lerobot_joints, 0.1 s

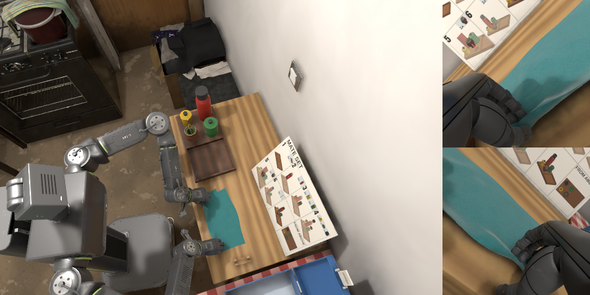R joints 91 38 -125 114 -149 55 -82, 499 -117 13, 1 0 -100, 99 13 1, 40, tips 13 13 105, 17 65 105, 3 65 105, -10 66 102, -23 67 92. L joints 90 28 -120 115 37 -73 113, 482 79 25, 1 1 -100, -99 -13 -1, 10, tips 13 -26 105, 17 -48 106, 3 -50 106, -10 -53 102, -24 -52 92. Torso joints 679. Base. Camera 564 -289 1300, 3 44 -90, 99 -14 -4
{"right_j1.pos": 91.2, "right_j2.pos": 37.6, "right_j3.pos": -124.8, "right_j4.pos": 113.5, "right_j5.pos": -149.3, "right_j6.pos": 55.0, "right_j7.pos": -82.5, "right_grip.pos": 50, "right_thumb_x.pos": 12.6, "right_thumb_y.pos": 12.5, "right_thumb_z.pos": 104.7, "right_index_x.pos": 17.4, "right_index_y.pos": 65.4, "right_index_z.pos": 105.1, "right_middle_x.pos": 3.2, "right_middle_y.pos": 65.4, "right_middle_z.pos": 105.0, "right_ring_x.pos": -10.5, "right_ring_y.pos": 66.0, "right_ring_z.pos": 102.2, "right_little_x.pos": -23.3, "right_little_y.pos": 67.4, "right_little_z.pos": 92.0, "left_j1.pos": 89.7, "left_j2.pos": 28.2, "left_j3.pos": -120.5, "left_j4.pos": 114.7, "left_j5.pos": 36.8, "left_j6.pos": -73.1, "left_j7.pos": 112.7, "left_grip.pos": 13, "left_thumb_x.pos": 12.9, "left_thumb_y.pos": -25.8, "left_thumb_z.pos": 104.6, "left_index_x.pos": 17.4, "left_index_y.pos": -47.6, "left_index_z.pos": 105.9, "left_middle_x.pos": 3.5, "left_middle_y.pos": -49.7, "left_middle_z.pos": 105.6, "left_ring_x.pos": -10.1, "left_ring_y.pos": -52.5, "left_ring_z.pos": 101.8, "left_little_x.pos": -23.6, "left_little_y.pos": -51.7, "left_little_z.pos": 91.9, "t1.pos": 678.7, "forward.pos": 0.0, "left.pos": 0.0, "turn_left.pos": 0.0}

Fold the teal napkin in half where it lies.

{"right_j1.pos": 90.9, "right_j2.pos": 37.4, "right_j3.pos": -124.8, "right_j4.pos": 113.3, "right_j5.pos": -149.4, "right_j6.pos": 55.0, "right_j7.pos": -82.3, "right_grip.pos": 50, "right_thumb_x.pos": 12.8, "right_thumb_y.pos": 12.5, "right_thumb_z.pos": 104.5, "right_index_x.pos": 17.6, "right_index_y.pos": 64.8, "right_index_z.pos": 105.5, "right_middle_x.pos": 3.2, "right_middle_y.pos": 65.5, "right_middle_z.pos": 105.0, "right_ring_x.pos": -10.8, "right_ring_y.pos": 65.4, "right_ring_z.pos": 102.8, "right_little_x.pos": -23.4, "right_little_y.pos": 66.9, "right_little_z.pos": 92.4, "left_j1.pos": 89.4, "left_j2.pos": 28.0, "left_j3.pos": -120.4, "left_j4.pos": 113.4, "left_j5.pos": 36.7, "left_j6.pos": -72.3, "left_j7.pos": 112.2, "left_grip.pos": 0, "left_thumb_x.pos": 12.9, "left_thumb_y.pos": -30.8, "left_thumb_z.pos": 104.6, "left_index_x.pos": 17.4, "left_index_y.pos": -40.6, "left_index_z.pos": 104.9, "left_middle_x.pos": 3.5, "left_middle_y.pos": -43.7, "left_middle_z.pos": 105.6, "left_ring_x.pos": -10.1, "left_ring_y.pos": -48.5, "left_ring_z.pos": 101.8, "left_little_x.pos": -23.6, "left_little_y.pos": -45.7, "left_little_z.pos": 91.9, "t1.pos": 678.7, "forward.pos": 0.0, "left.pos": 0.0, "turn_left.pos": 0.0}
